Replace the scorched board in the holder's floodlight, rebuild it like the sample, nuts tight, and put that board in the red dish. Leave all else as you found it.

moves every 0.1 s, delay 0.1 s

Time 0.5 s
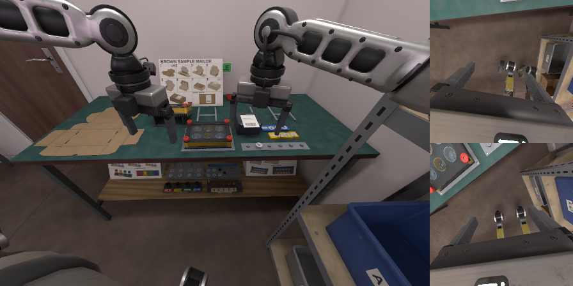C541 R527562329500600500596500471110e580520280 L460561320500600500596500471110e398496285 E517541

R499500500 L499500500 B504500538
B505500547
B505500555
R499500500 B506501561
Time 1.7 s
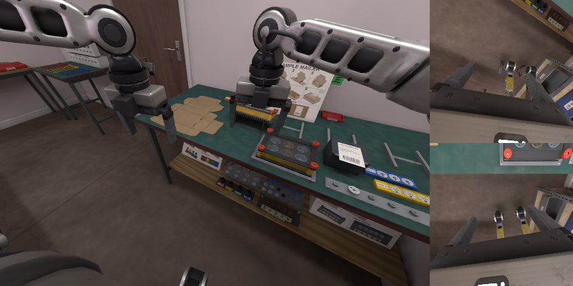C541 R527562329500600500596500471110e581520278 L459561320500600500596500471110e400496287 E517541

B507501576
B507501572
B507501567
B506500561
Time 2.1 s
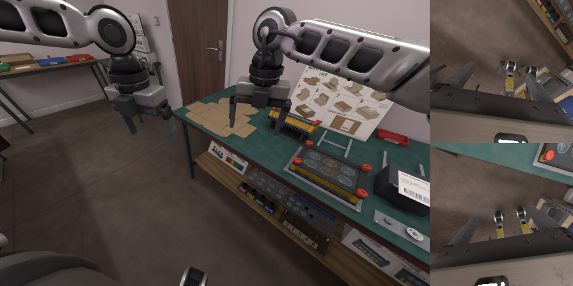C541 R527562329500600500596500471110e581520279 L460561320500600500596500471110e399496286 E517541

R501500500 L501500500 B505500554
B504500546
B504500537
R501500500 B503500528
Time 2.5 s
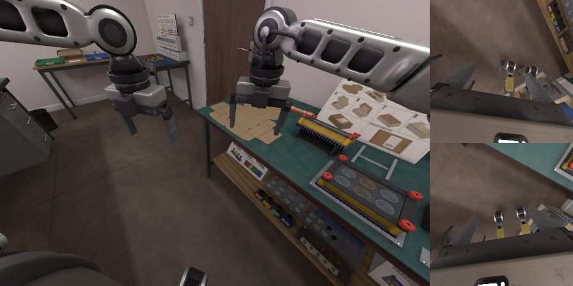C541 R527562329500600500596500471110e580520280 L460561320500600500596500471110e399496285 E517541

L501500500 B502500519
B501500509
R501500500 L501500500 B504500502
R501500500 L501500501 B512500500
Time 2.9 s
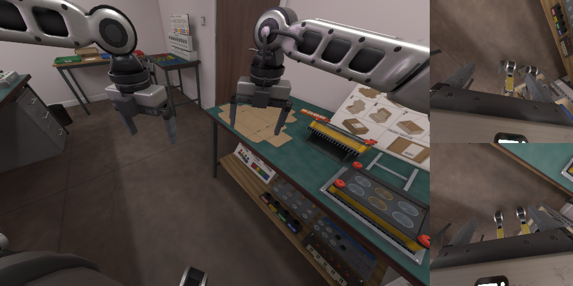C541 R527561329500600500596500471110e580520281 L460561320500600500596500471110e398496284 E517541

B524500500
B535500500
B545500500
B553500500
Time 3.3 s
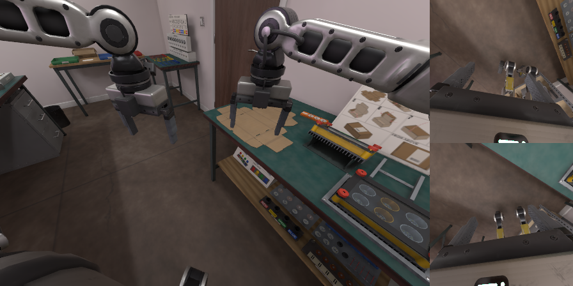C541 R527561329500600500596500471110e579520279 L460561320500600500596500471110e397496282 E517541

B559500501
B563500501
L500500500 B566500500
B567500500
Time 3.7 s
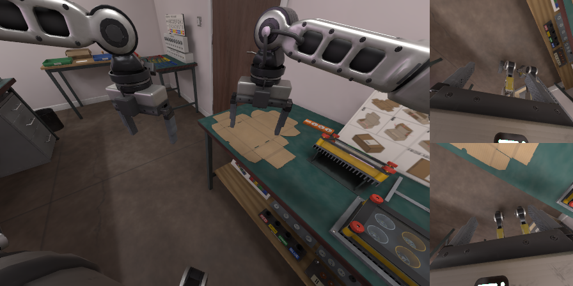C541 R528561329500600500596500471110e579520278 L460561320500600500596500471110e397496281 E517541

B566500500
B563500500
B557500500
B550500501
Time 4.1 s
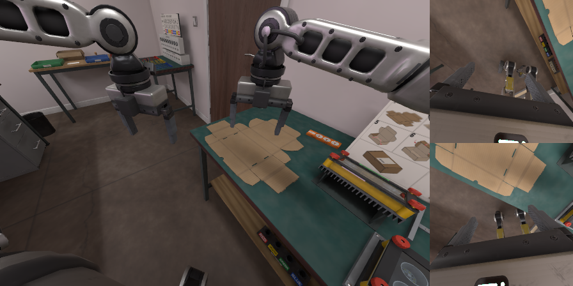C541 R527562329500600500596500471110e579520278 L460561320500600500596500471110e397495281 E517541

B542500501
B533500500
B522500500
B510500500
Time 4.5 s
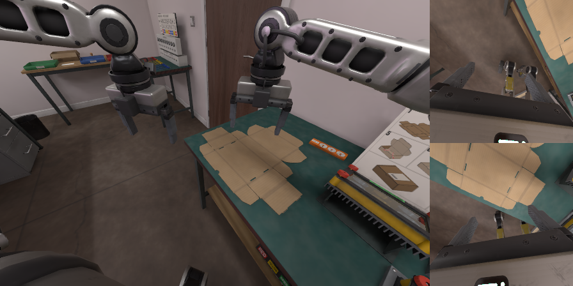C541 R527562329500600500596500471110e579520279 L460562320500600500596500471110e398495283 E517541

B502500496
B500500488
B502500476
B504500465
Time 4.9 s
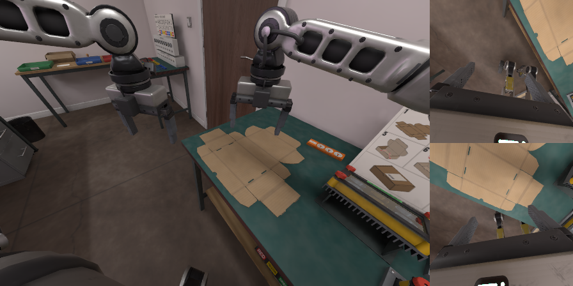C541 R527561329500600500596500471110e579520282 L460561320500600500596500471110e398496284 E517541

L501500501 B506500454
R501500500 L501500500 B506500446
R502500500 B507500438
L501500500 B507500431
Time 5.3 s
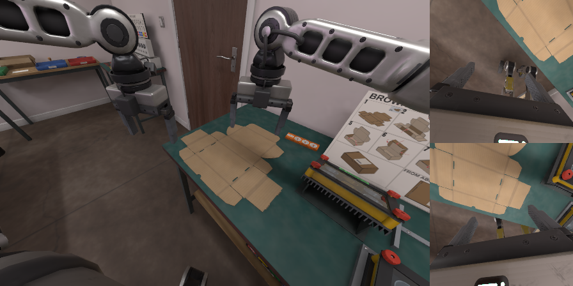C541 R528562329500600500596500471110e578520282 L460561320500600500596500471110e397495282 E517541

B508499426
B508499423
B508499421
B508500421
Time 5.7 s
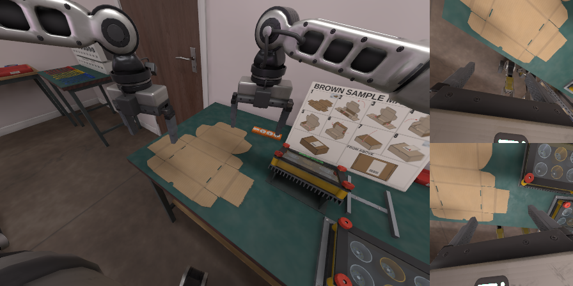C541 R528561329500600500596500471110e580520281 L460561320500600500596500471110e399495285 E517541

B508500423
B507499427
B507499432
B506500438
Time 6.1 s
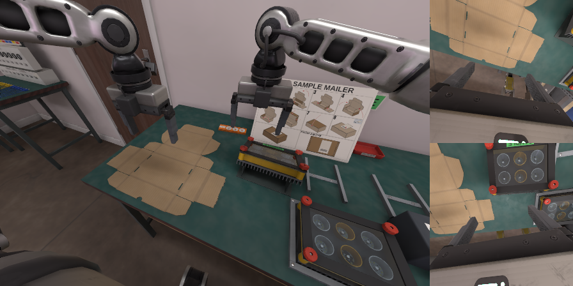C541 R528561329500600500596500471110e578520283 L460561320500600500596500471110e397495282 E517541

B505500446
B505500455
B504500466
R499500500 L499500500 B502500477
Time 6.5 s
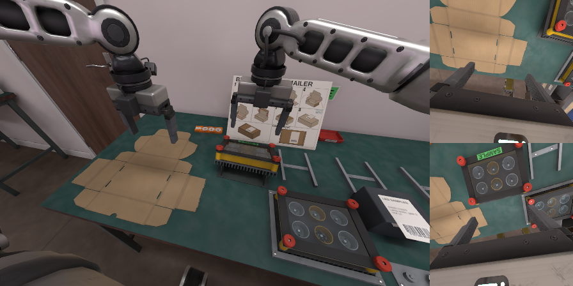C541 R528561329500600500596500471110e579520282 L460561320500600500596500471110e397495283 E517541

B501500488
R498500500 L498500499
hold
hold
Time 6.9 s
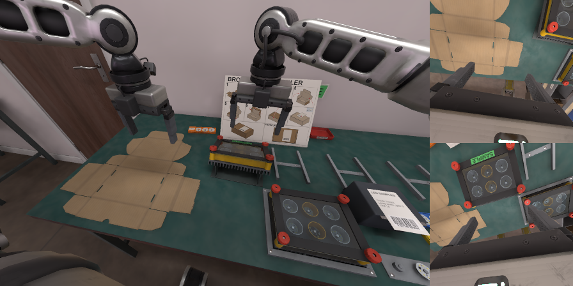C541 R527562329500600500596500471110e580520281 L460561320500600500596500471110e398495284 E517541

hold
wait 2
E497501
E479505
E449511
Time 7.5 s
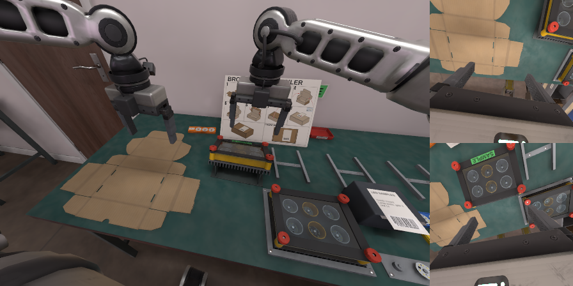C541 R527562329500600500596500472110e579520282 L459561320500600500596500472110e398496284 E516541

E415518
E391524
E383525
E395523
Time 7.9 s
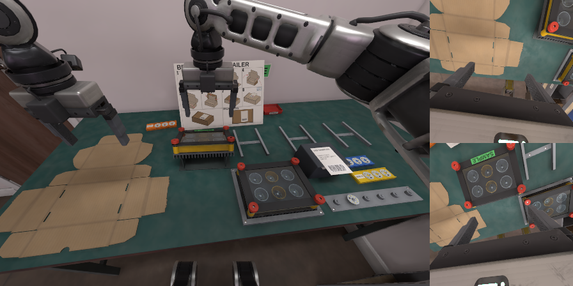C546 R489560333500600500600500507110e555518306 L429560300500600500600500507110e384494245 E496546

E424516
hold
hold
hold
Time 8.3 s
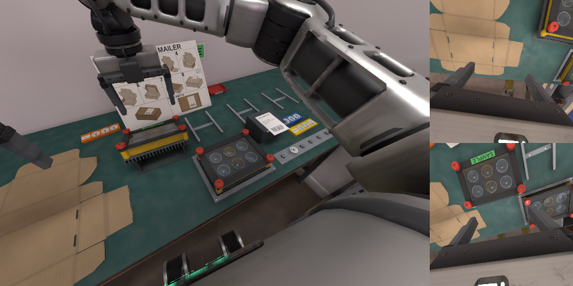C550 R457558324500600500593500538110e527517320 L410558275500600500593500538110e384492208 E478550

hold
hold
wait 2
R505502501500508500500
R510505503500519500491
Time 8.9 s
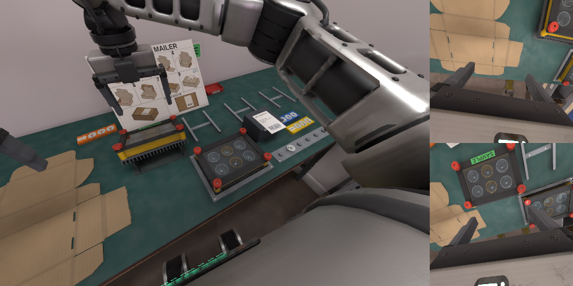C550 R456558324500600500593500538110e526517320 L409558274500600500592500539110e384492207 E477550

R519509506500534500500
R526512508500546500489
R530514509500553500500
R531515509500557500493
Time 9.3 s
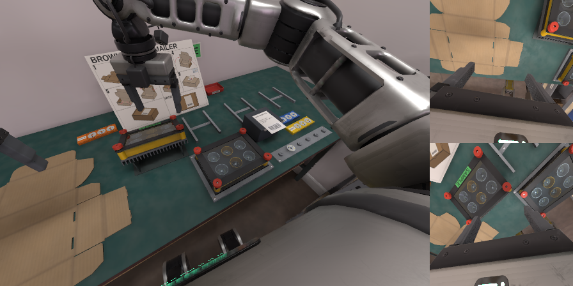C550 R465562327500600500599500483094e534518323 L409558274500600500592500539110e384492207 E477550

R532515509500558500500
R532514509500558500493
R532514509499558500500
R531515509499558500493
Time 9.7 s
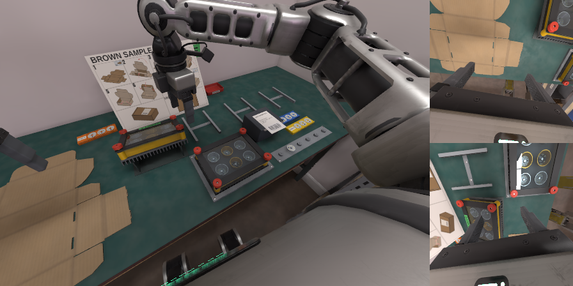C550 R478569331500600500552500414080e548521325 L409558274500600500592500539110e384492207 E477550

R532515509500558500500e532503498
R532515509500559500493e530503497
R532514510500559500500e529505496
R532515510500558500493e530504494
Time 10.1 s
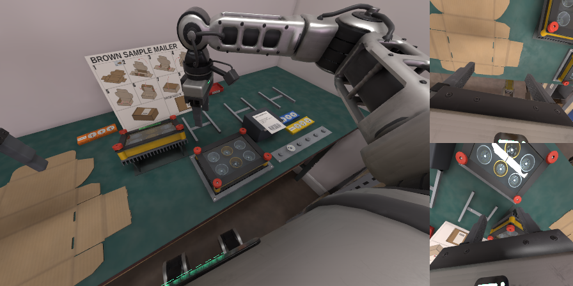C550 R492575335500600500468500405066e562523325 L409558274500600500592500539110e384492207 E477550

R532515509500558499500
R531514509500558500493
R531515509500558500500
R532516509500558500493
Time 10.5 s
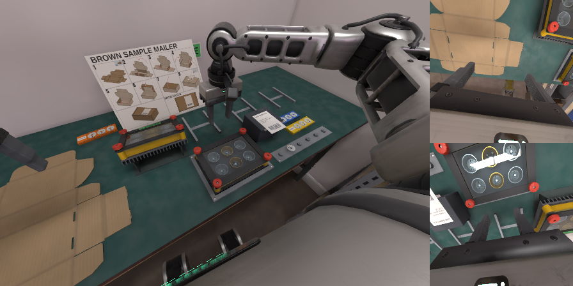C550 R506581339500600500407500463052e575525322 L409558274500600500592500539110e384492207 E477550

R532515509500558500500
R532515509499558500494
R531515509499558500500e522503488
R528515509500558499497
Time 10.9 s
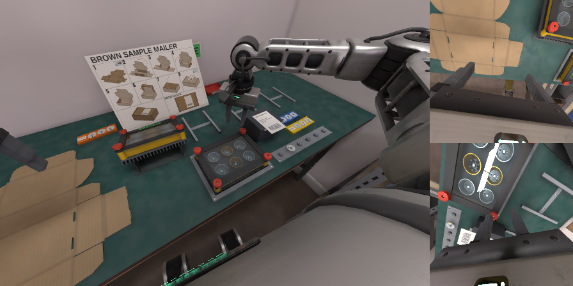C550 R520588343499600500412500547039e586529317 L409558274500600500592500539110e384492207 E477550

R522515506500556499500
R515516504500553500500
R508513503500542500500
R502509501500528500500
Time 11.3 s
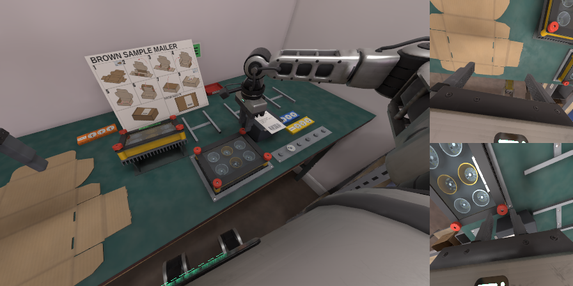C550 R528594345500600500465500594036e592531313 L409558274500600500592500539110e384492207 E477550

R499504500500514500500
hold
R500500500
hold
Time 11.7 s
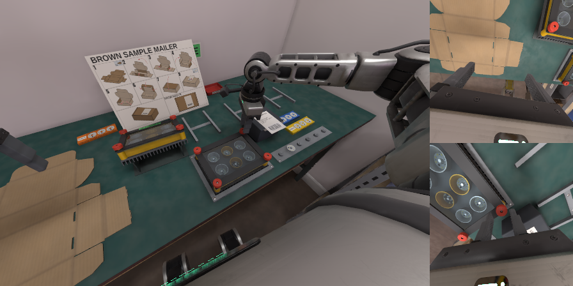C550 R528597345500600500490500600036e592532313 L409558274500600500592500539110e384492207 E477550

hold
L499500500
L497499499
L495499498501500499500
L492498498503501498500e498505488
L489498497503501498500e497506484
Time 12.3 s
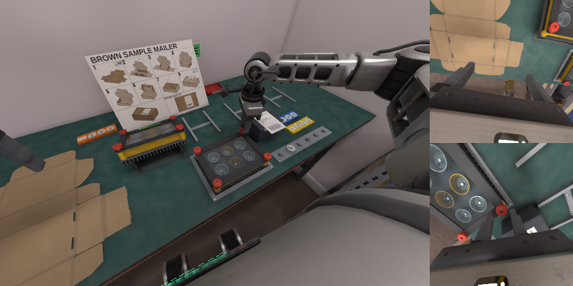C550 R528597345500600500490500600036e592532313 L408558274501600501592499539110e384493206 E477550

L488497496504501497500e497509483
L487498495504502496500e496512481
L486499494505503496500e495515479
L485500494506504495500e495518478
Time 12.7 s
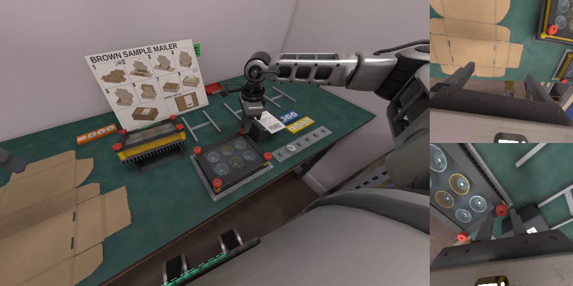C550 R528596345500600500490500599036e592532313 L403557272505600506593493536110e382497199 E477550

L486502494507505494500e495522477
L488504495508506494500e495527478
L491505496509508493500e496529480
L494507498510510492500e496533483
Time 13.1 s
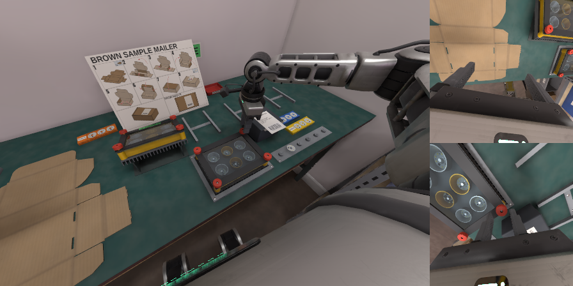C550 R528597345500600500490500599036e592532313 L397558270515598516594481528110e380507189 E477550

L498509502511511492500e495539489
L503511506512514492500e495543494
L509512510513517492500
L515512514515519492500e497544506
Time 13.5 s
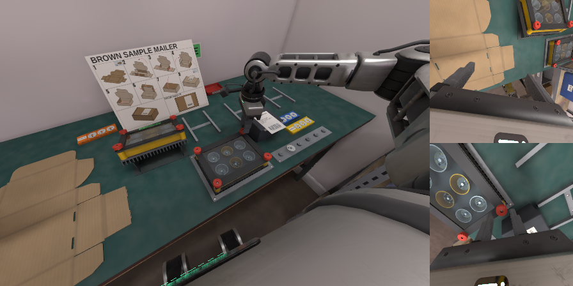C550 R528597345500600500490500599036e592532313 L396561270531591528594466507110e378523184 E477550

L522510519516521493500e497549515
L529507525518524494500e498547524
L536504528519526495500e500542531
L542501529520528496500e501536538
